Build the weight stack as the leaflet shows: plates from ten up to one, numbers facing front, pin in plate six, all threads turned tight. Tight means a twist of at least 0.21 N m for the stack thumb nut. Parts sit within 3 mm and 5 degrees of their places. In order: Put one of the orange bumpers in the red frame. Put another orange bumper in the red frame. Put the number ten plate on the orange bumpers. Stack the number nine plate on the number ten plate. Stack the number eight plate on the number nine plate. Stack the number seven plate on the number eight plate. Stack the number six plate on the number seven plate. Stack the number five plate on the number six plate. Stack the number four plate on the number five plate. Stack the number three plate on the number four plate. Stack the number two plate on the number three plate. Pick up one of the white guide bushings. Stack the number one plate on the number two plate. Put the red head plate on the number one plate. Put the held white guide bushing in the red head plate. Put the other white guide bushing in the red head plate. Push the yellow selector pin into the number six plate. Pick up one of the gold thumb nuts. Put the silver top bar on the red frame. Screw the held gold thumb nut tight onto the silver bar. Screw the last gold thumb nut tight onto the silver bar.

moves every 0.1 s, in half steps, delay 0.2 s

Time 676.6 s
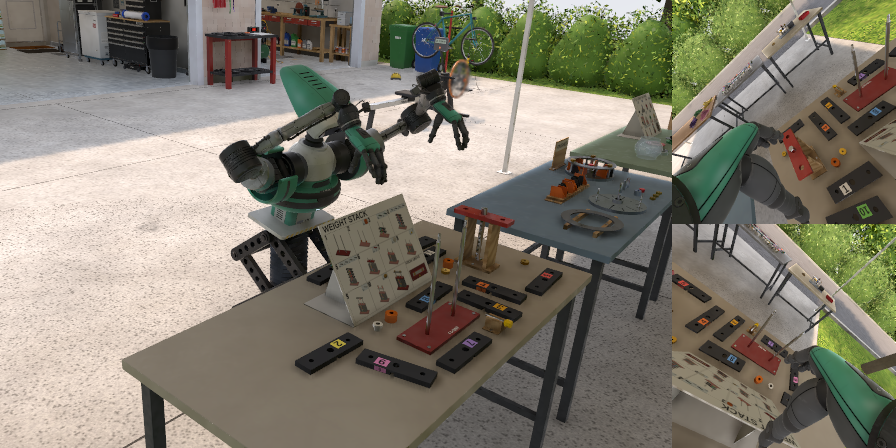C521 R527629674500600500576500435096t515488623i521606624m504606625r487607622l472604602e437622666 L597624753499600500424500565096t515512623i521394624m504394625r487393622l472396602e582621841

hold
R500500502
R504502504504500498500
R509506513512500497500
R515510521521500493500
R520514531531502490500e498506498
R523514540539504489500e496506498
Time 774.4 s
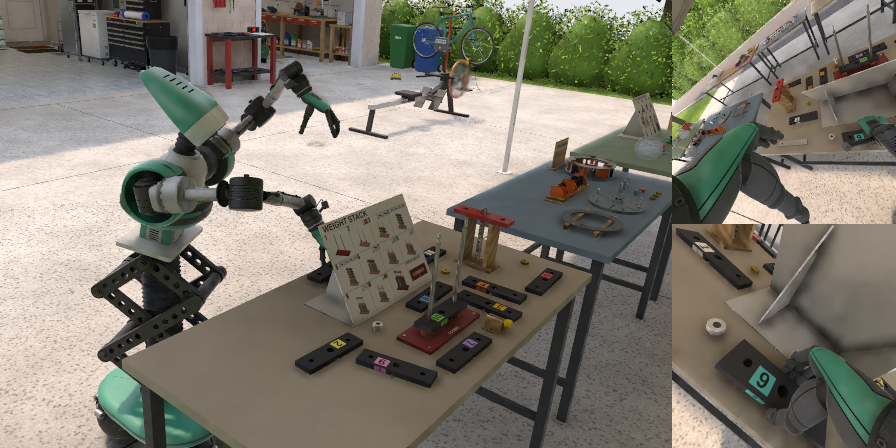C521 R506719711502600502586500450050t515515625i521580625m504579626r487578621l472588610e442641653 L490624768499600500402499517096t515512623i521394624m504394625r487393622l472396602e432621835

hold
hold
hold
hold
hold
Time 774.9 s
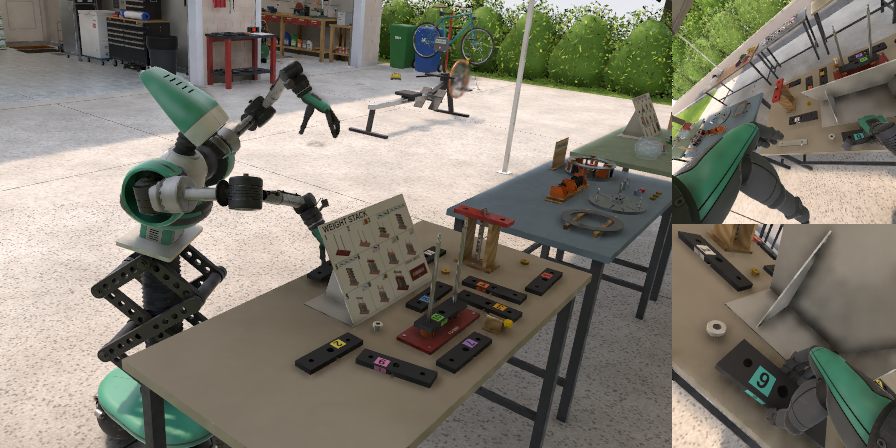C521 R506718711502600502587500450050t515515625i521580625m504579626r487578622l472588610e442641652 L490624768499600500402499517096t515512623i521394624m504394625r487393622l472396602e432621835

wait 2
R496478506500498500500 L505504508
R493464510500494500500 L517510517
R491446515500490500500e492470495 L534518532
R489440519500486500500e492470495 L549524546
R488432523500484498500e490468493 L564530559
R486434525500482500500m500487496r501494499e490472493 L572538563500502498500
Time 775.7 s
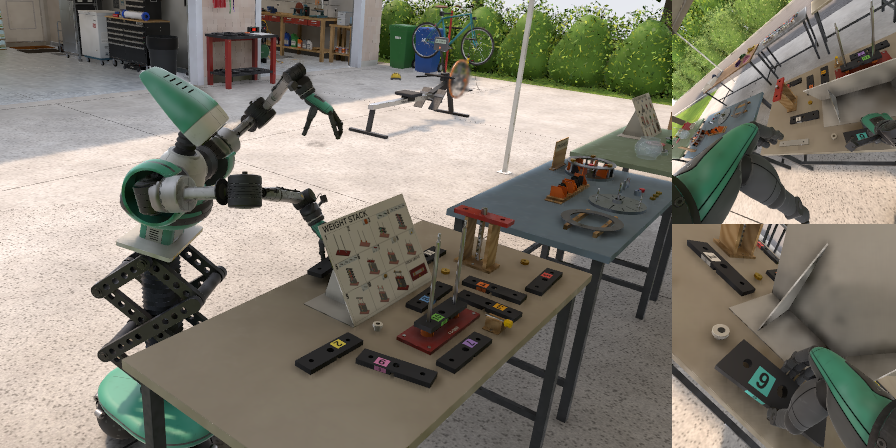C521 R505712713502600502589500454050t515515625i521580625m504579626r487578622l472588610e441637652 L495626772499600500402499517096t515512623i521394624m504394625r487393622l472396602e432624837

R486434525500482500500e490468497 L568536561
R486434525500482500500e490468499 L556530552
R484436525500482500500e490474495 L539522539
R486434525500482500500e490476497 L526510526
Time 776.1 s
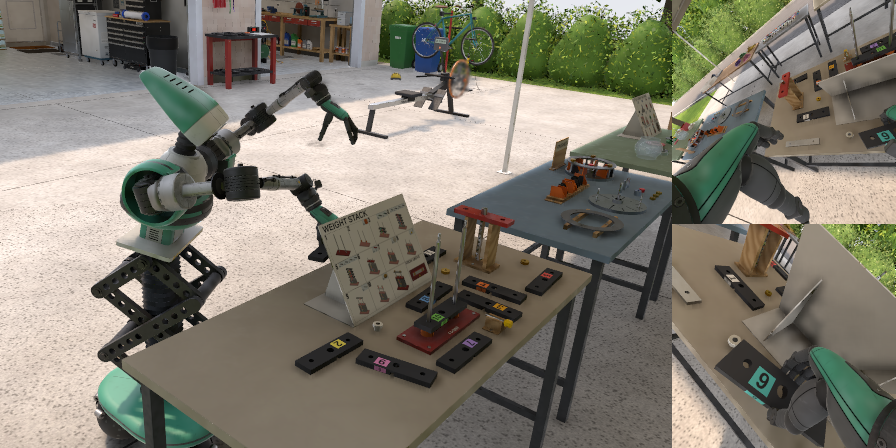C521 R503702717501600503593500464050t515515625i521580625m504579626r488578622l472588610e440633651 L508633783500600500402500518096t515512623i521394624m504394625r487393622l472396602e432628838

R484434525500482500500e490476497 L511506513
R484428527500480500500e490476499 L502500504
R481414535500474500500e488470501
R479402541500470500500e488468505
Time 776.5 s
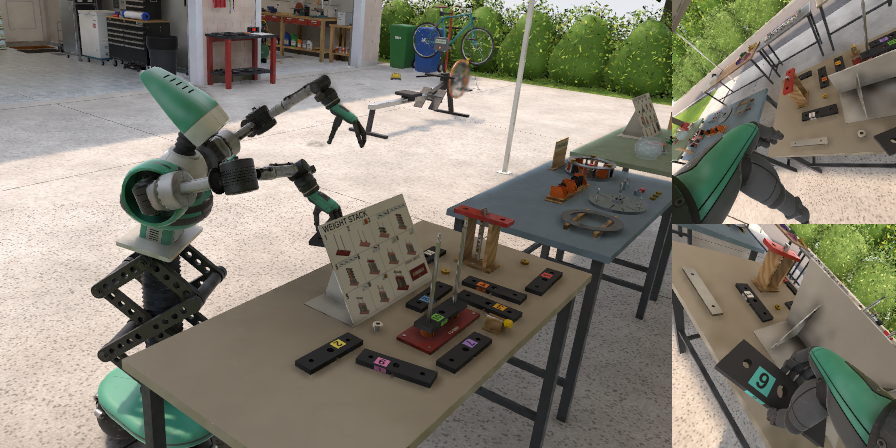C521 R501691722501600502597500476050t515514625i521580625m504579626r488578622l472588610e438628651 L514637789500600500402500518096t515512623i521394624m504394625r487393622l472396602e433630839

R477386546502466498500e485462507
R473386548500466500500e487468511 L496500500
R474380550500464500500e487466517
R474382550500464500500e490472521
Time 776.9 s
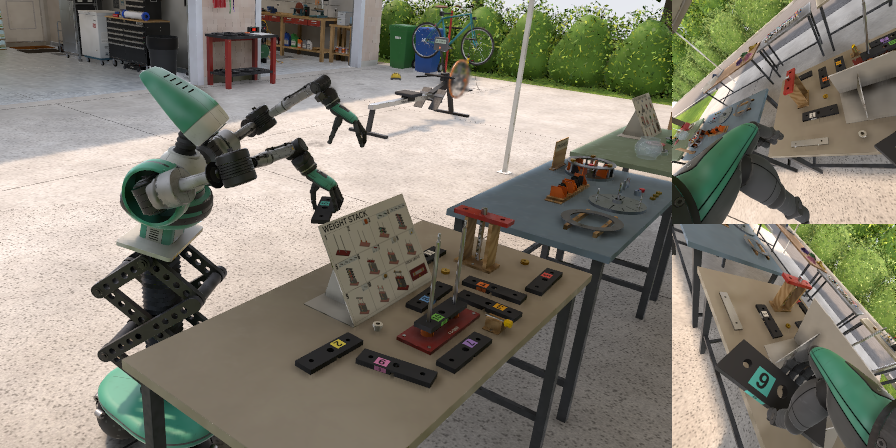C521 R496670732500600503600500500050t515514625i521580625m504579626r488578622l472588610e435620652 L514637789500600500402500518096t515512623i521394624m504394625r487393622l472396602e432630839

R474380550502464498500e492472528
R475386548500466500500e494476534
R477396542500468500500e492476533
R481412537500474500500e492480531
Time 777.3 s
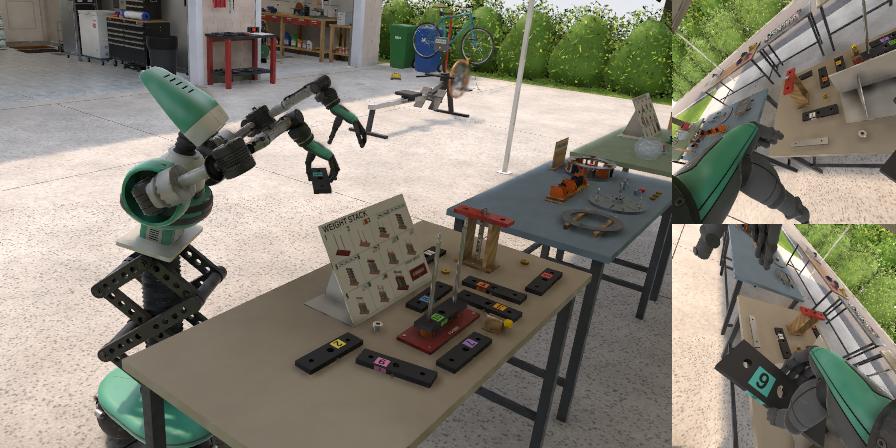C521 R492651741500600503598500522050t515514625i521580625m504579626r488578622l472588610e434616656 L515637789500600500402500518096t515512623i521394624m504394625r487393622l472396602e433630839

R486434525502482500500e494486524
R489454517500488500500e497492520
R493474508500494500500e497496510
Re498496502
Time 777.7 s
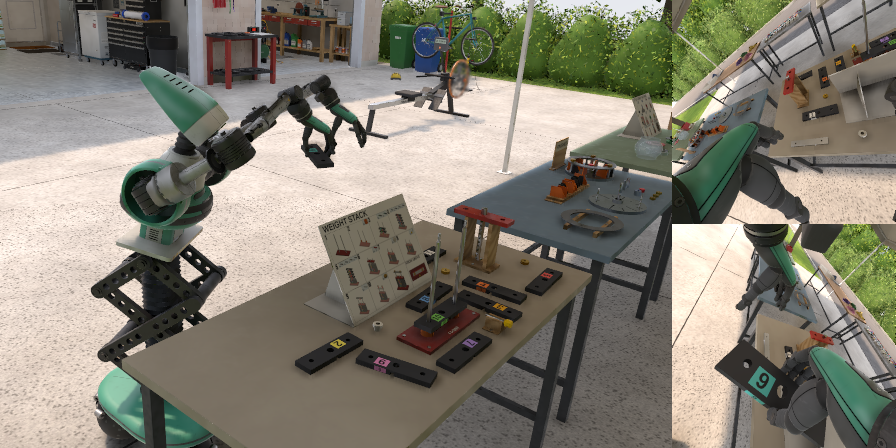C521 R488634749499600503592500540050t515514625i521580625m504579626r488578622l472588610e433612662 L514637789500600500402500518096t515512623i521394624m504394625r487393622l472396602e433630839

hold
hold
R498492498500500498500
hold
